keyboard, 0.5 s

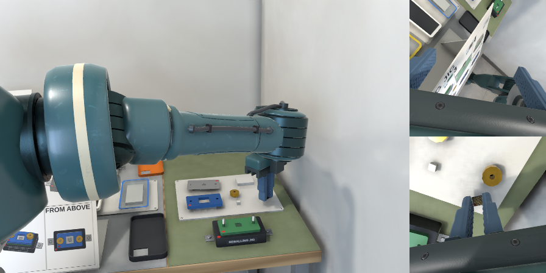R 136 549 962, 0 100 0, 73 0 68, 14. L -482 224 845, 73 68 4, 43 -41 -81, 110. Base. Camera 1435, -1 37 93, 100 4 0

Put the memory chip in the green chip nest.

R> a15 r36 s25 e7 x2
